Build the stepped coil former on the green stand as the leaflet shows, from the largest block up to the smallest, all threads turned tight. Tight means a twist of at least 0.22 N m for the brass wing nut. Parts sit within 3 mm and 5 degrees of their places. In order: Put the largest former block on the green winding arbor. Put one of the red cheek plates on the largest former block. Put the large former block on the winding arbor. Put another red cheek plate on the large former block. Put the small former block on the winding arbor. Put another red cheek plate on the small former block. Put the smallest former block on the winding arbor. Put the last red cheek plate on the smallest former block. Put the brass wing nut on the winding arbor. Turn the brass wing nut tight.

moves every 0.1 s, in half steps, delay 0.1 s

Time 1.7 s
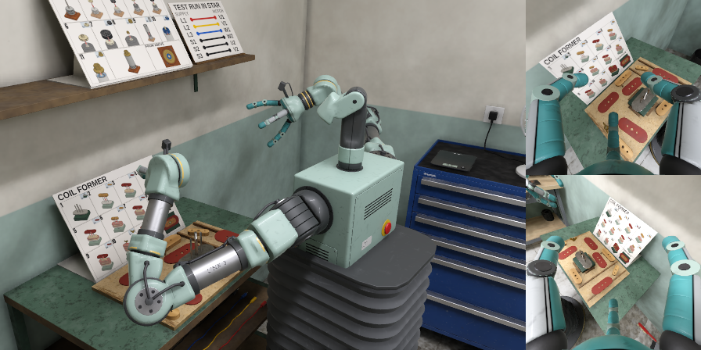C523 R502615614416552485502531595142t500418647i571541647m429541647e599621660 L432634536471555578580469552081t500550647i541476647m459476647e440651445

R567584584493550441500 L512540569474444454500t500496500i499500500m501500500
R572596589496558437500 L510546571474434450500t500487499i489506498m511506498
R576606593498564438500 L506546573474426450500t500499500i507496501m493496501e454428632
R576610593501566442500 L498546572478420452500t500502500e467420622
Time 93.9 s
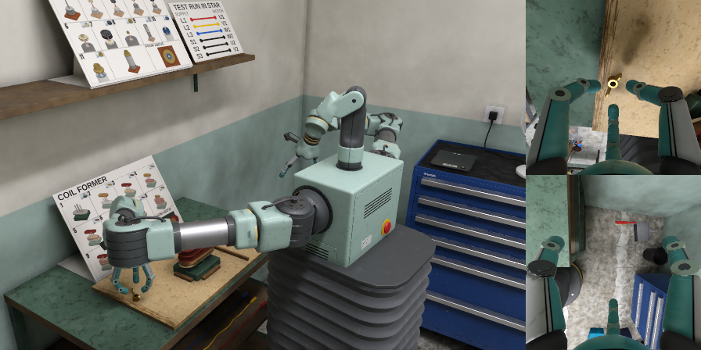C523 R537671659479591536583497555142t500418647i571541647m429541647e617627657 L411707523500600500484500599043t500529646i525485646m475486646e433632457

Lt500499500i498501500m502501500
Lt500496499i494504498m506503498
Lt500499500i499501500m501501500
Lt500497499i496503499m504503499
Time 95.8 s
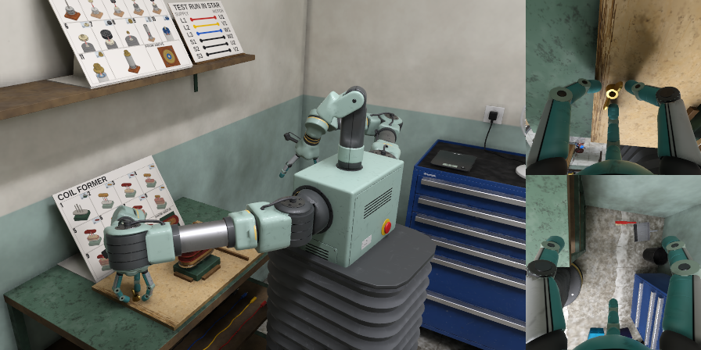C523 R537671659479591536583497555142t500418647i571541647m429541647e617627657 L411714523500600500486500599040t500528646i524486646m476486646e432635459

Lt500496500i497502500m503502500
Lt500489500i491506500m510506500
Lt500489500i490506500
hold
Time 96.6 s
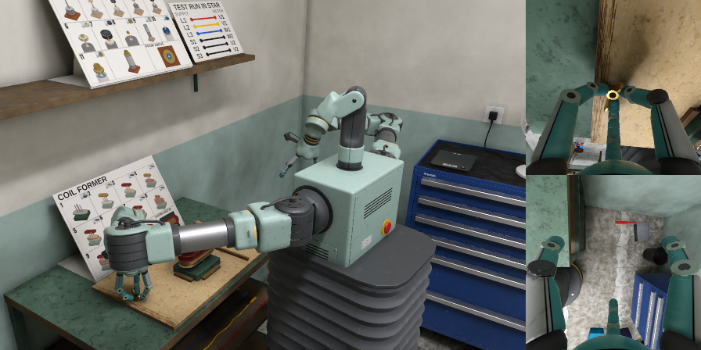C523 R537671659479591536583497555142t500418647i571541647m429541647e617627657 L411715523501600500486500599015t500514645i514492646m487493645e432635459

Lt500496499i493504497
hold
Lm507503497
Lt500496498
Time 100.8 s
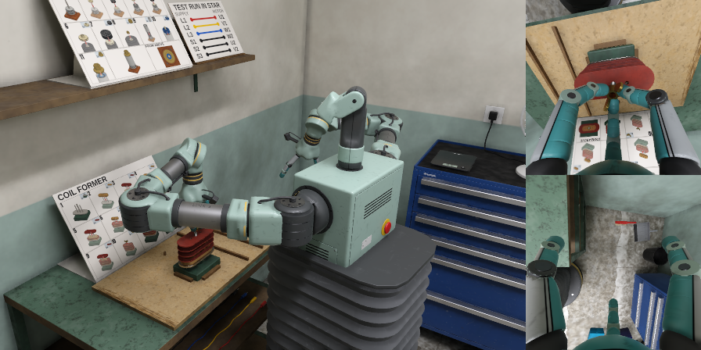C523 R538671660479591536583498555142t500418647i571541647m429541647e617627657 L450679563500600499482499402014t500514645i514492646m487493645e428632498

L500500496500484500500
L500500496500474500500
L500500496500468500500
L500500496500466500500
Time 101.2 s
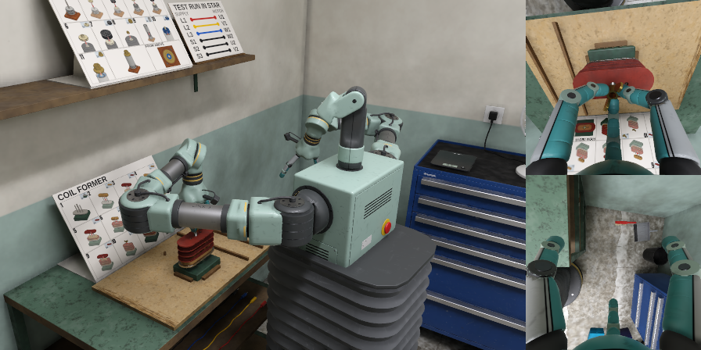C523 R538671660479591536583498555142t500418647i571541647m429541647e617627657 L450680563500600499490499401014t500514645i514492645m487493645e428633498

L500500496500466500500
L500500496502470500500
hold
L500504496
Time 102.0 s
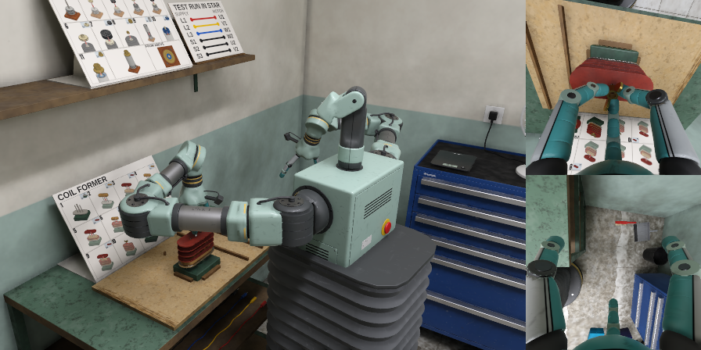C523 R538671660479591536583498555142t500418647i571541647m429541647e617627657 L449682563500600500510500401014t500514645i514492646m487493645e428636497

hold
hold
L500500496
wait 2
L500500496500546500500
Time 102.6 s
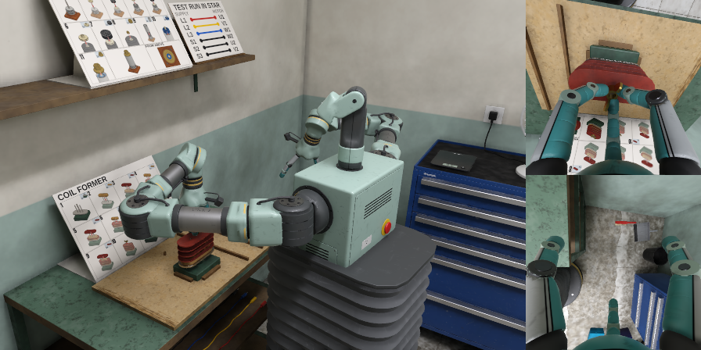C523 R538671660479591536583498555142t500418647i571541647m429541647e617627657 L450683563500600500510500401014t500513645i514491646m487493645e428637497

L498500498500592500500
L498500498500632500500
L498498498500648500500
L498500498500654500500i489507494m510502495
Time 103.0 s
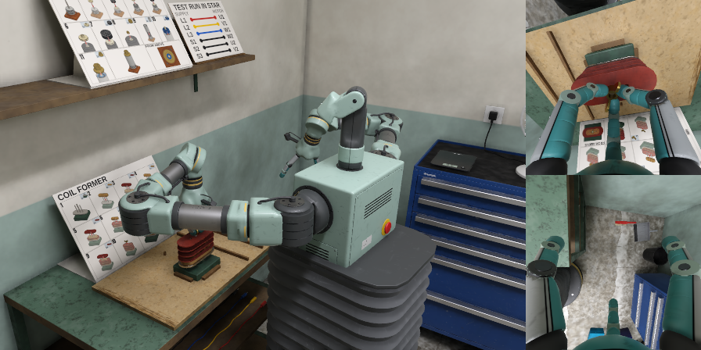C523 R538671660479591536583498555142t500418647i571541647m429541647e617627657 L449683563500600500465500406014t500513645i513491646m487493645e428634497

L498500500500656500500
L500498500500656500500
L500498500500658500500
L500498500500658498500
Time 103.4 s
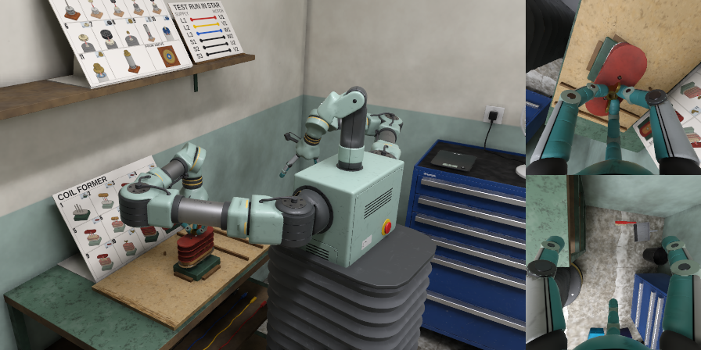C523 R538671660479591536583498555142t500418647i571541647m429541647e617627657 L449683563500600499404500472014t500513645i513491645m487493645e428627496

L500498500500658498500
L502498498500656498500t500497498i490507494m511501495
L502500498500656500500
L502500498502656500500
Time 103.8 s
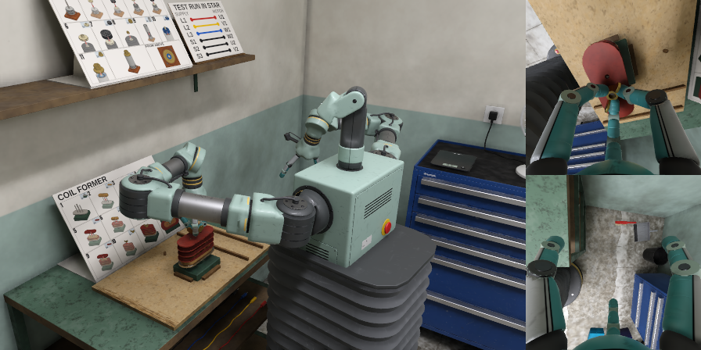C523 R538671660479591536583498555142t500418647i571541647m429541647e617627657 L449683564500600499415501553014t500513645i513491645m486493645e429622497

L502498498500656500500t500497499
L502498498500656498500
L502498496500656498500m512501496
L502498496500658498500
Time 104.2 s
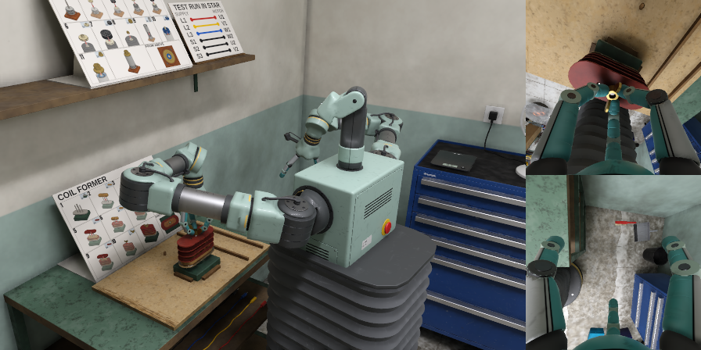C523 R538671660479591536583498555142t500418647i571541647m429541647e617627657 L450683564500600499472501596014t500514645i513492645m486493645e430618497

L502498496502658498500
L502498496502658500500
L502500496502656500500
L500500496500656500500
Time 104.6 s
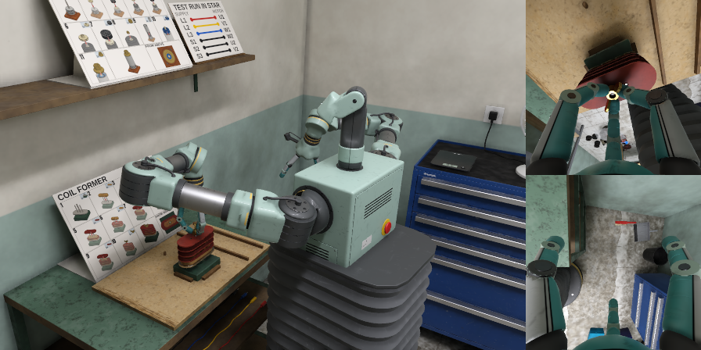C523 R538671660479591536583498555142t500418647i571541647m429541647e617627657 L450683564500600499552501585014t500514645i513492645m487493646e430615497

L501500494500656500500
L500500496500656498500
L501500494500656498500m512500495
L500500496500658498500
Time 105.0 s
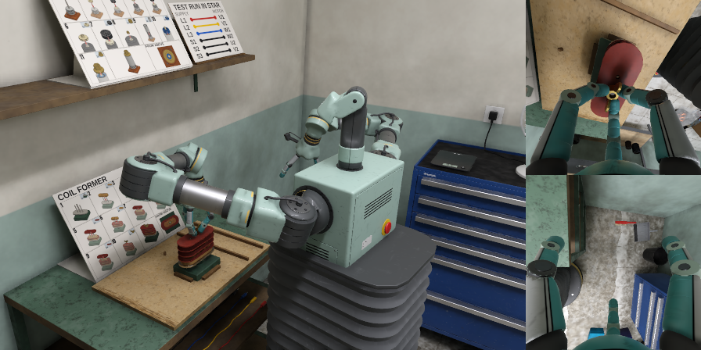C523 R538671660479591536583498555142t500418647i571541647m429541647e617627657 L450683563500600500598500519014t500514645i513492645m487493646e431611497

L499498494500658500500
L498500496500658500500i490505495
L498498496500648500500
L500498496500610500500
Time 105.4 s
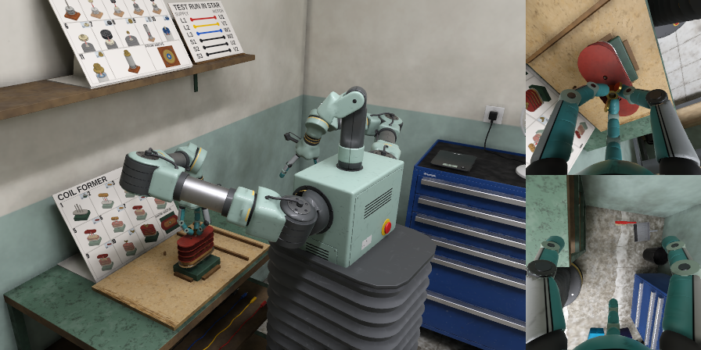C523 R538671660479591536583498555142t500418647i571541647m429541647e617627657 L450683563500600500580500440014t500514645i514492645m487493645e432608497

hold
L500500496500528500500
hold
Lm511501495
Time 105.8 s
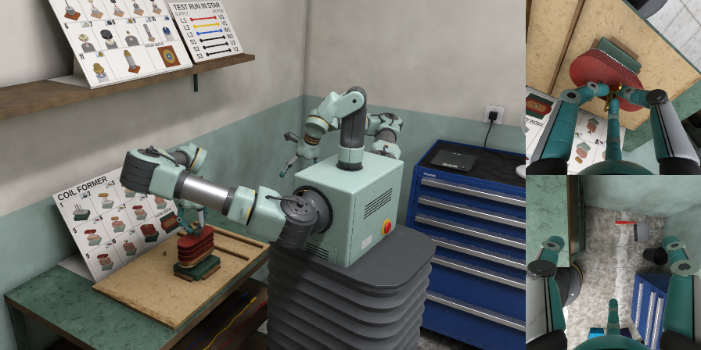C523 R538671660479591536583498555142t500418647i571541647m429541647e617627657 L450683563500600500552500415014t500514645i514492645m487493645e432607497

hold
Lt500497499i492504496m508501496
Lt500499500i497501499m503500499
Lt500501500i501500500m499500500
Lt500502500i502499500m498499500
Lt500503500
Lm499499500
L500494498t500504500i503498500m497498500
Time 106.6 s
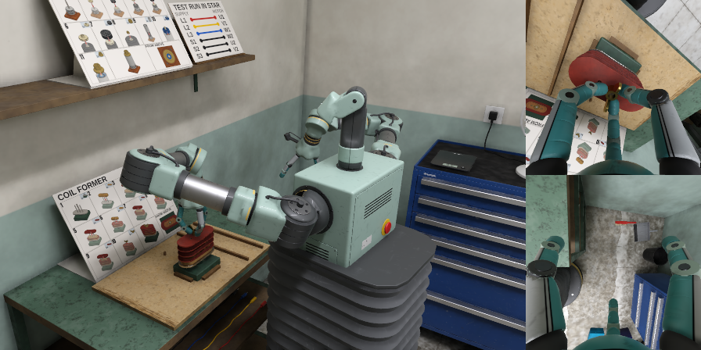C523 R538671660479591536583498555142t500418647i571541647m429541647e617627657 L450683563500600499551500414019t500516645i516491646m485492645e432607497

L500482498t500507501i506496501m495496501
L500466498500492500500m495497501
L502456498500454498500t500505501i503498501m496498501
L502456496500410498500e505482492
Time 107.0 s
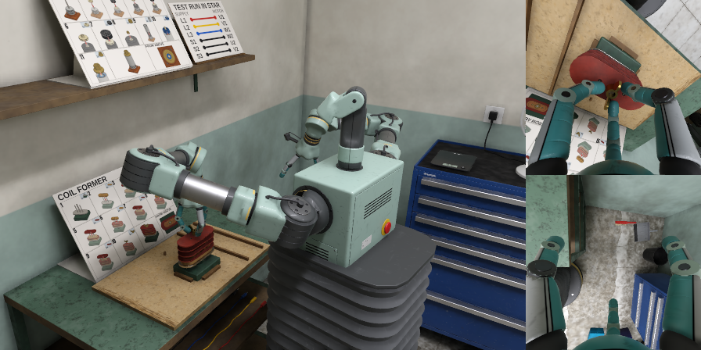C523 R538671660479591536583498555142t500418647i571541647m429541647e617627657 L450681563500600500553500415031t500523646i521488646m481489646e433605496

L502468496500374498500m498499500
L500480496500354500500
L500492496500348500500
L500496496500346500500
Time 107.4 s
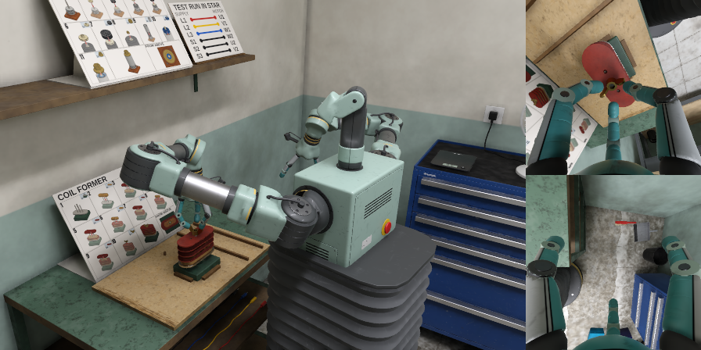C523 R538671660479591536583498555142t500418647i571541647m429541647e617627657 L450676563501600500589499454034t500525647i522487647m479488646e433604495

L502498496500346500500
L505498494498346500500
L507498495498346500500
L507498495498344500500
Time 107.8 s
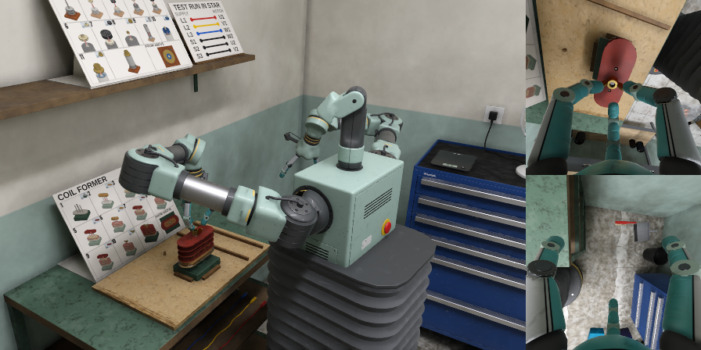C523 R538671660479591536583498555142t500418647i571541647m429541647e617627657 L450676563501600500590499543034t500525647i522487647m478488646e432607495

L506498497500344502500
L506498499500344502500
L506498501500346502500
L508498503498346500500
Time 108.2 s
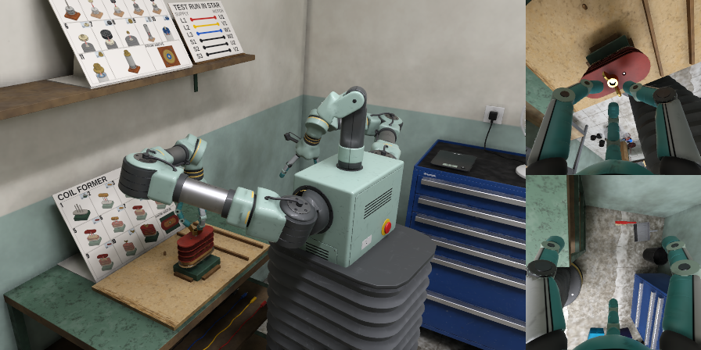C523 R538671660479591536583498555142t500418647i571541647m429541647e617627657 L451676562500600500539500592034t500525647i522487647m478488646e431609495

L508498505500346500500
L507498507500344500500e497518514
L503498508500344500500
L501498508500344500500
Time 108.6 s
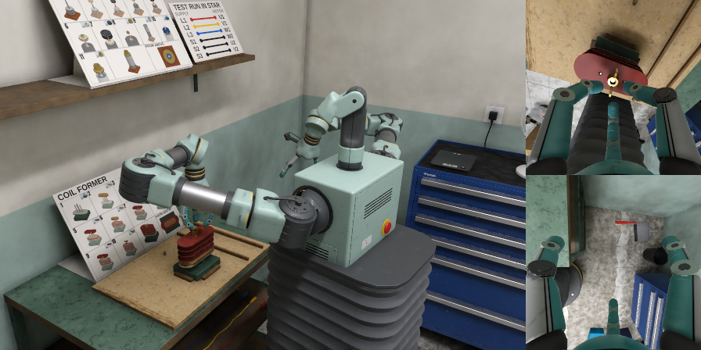C523 R538671660479591536583498555142t500418647i571541647m429541647e617627657 L452676564500600500449500586034t500525647i522487647m478488646e431613496

L499498510498346500500
L497498510498346500500
L493498509500346500500
L489498507500344500500
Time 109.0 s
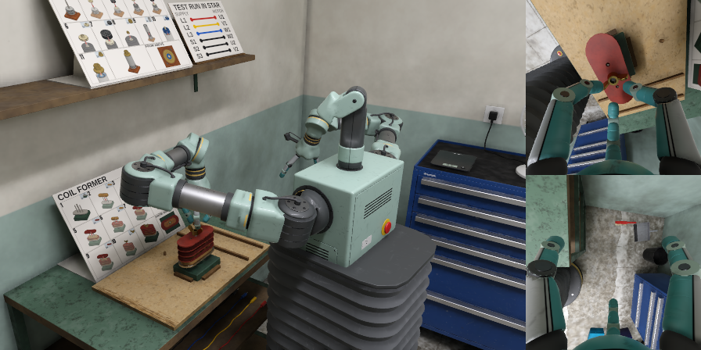C523 R538671660479591536583498555142t500418647i571541647m429541647e617627657 L452676565501600500405501531034t500525647i522487647m478488646e430616498

L486498503500344500500
L486500499500352500500
L490512497500390500500
L494526495
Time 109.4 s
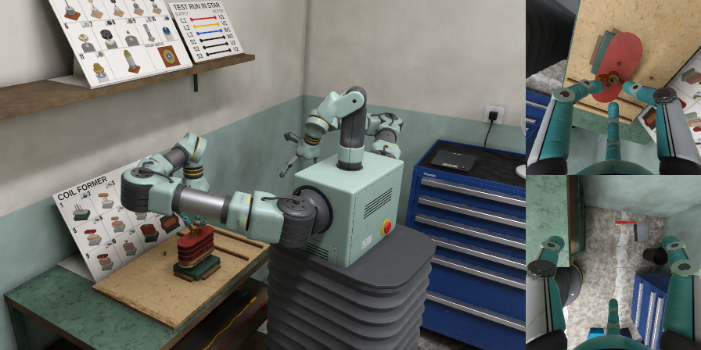C523 R538671660479591536583498555142t500418647i571541647m429541647e617627657 L450676566501600500417501444034t500525647i522487647m478488646e429621499

L498532498500478500500
L502532498500510500500
L506522499500554500500
L512512497500596500500
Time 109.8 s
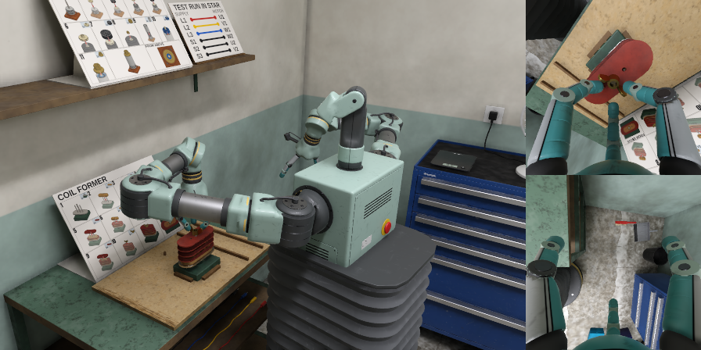C523 R538671660479591536583498555142t500418647i571541647m429541647e617627657 L449680566501600500428501431034t500525647i522487647m478488646e429624499

L514502495500630500500
L517498493502646500500
L515498489502650500500
L513498487502652500500
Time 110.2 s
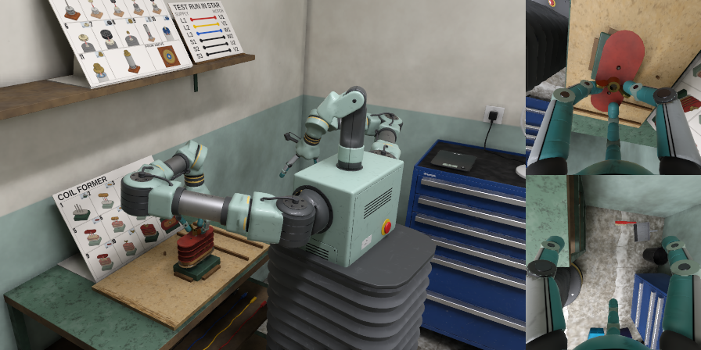C523 R538671660479591536583498555142t500418647i571541647m429541647e617627657 L451682566501600500400500491035t500525647i521486647m478488646e429621499

L511498485502652500500i501502500
L508498483500654500500
L506498482500654500500
L502498480500654500500
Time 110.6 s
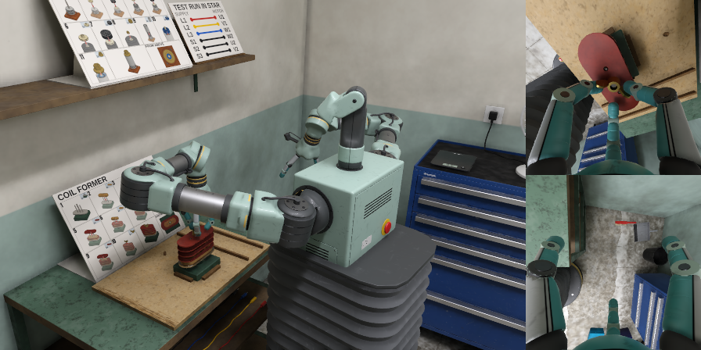C523 R538671660479591536583498555142t500418647i571541647m429541647e617627657 L453682564500600500425500566035t500525647i522487647m478488646e430617498

L500498482502654498500
L496498482502654498500
L493498483502654500500
L489498485502654500500t500499499
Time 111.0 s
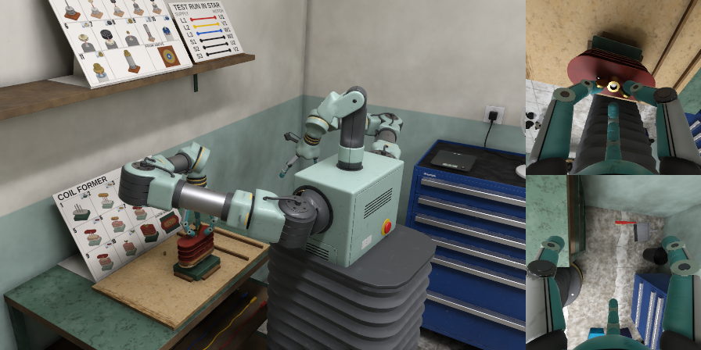C523 R538671660479591536583498555142t500418647i571541647m429541647e617627657 L453682562501600500487500599035t500525647i522487647m478488646e430614496

L489498489500654500500
L487498491500654500500e506474497
L486498495500652500500
L484498497502654500500t500499500
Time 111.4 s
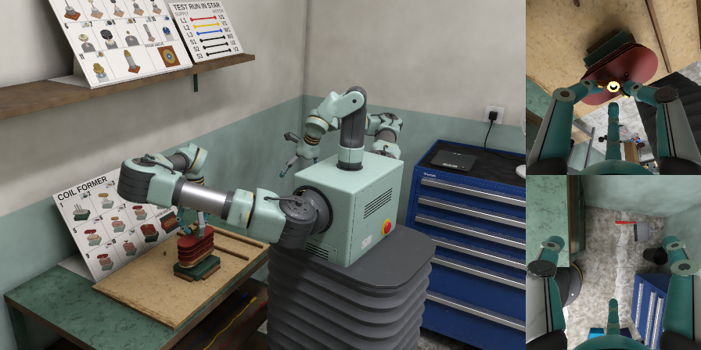C523 R538671660479591536583498555142t500418647i571541647m429541647e617627657 L451682560501600500571500570035t500525646i522487647m478488646e431610494

L486498501502654500500
L486498503502654500500
L487498507500654500500
L489498509500654500500
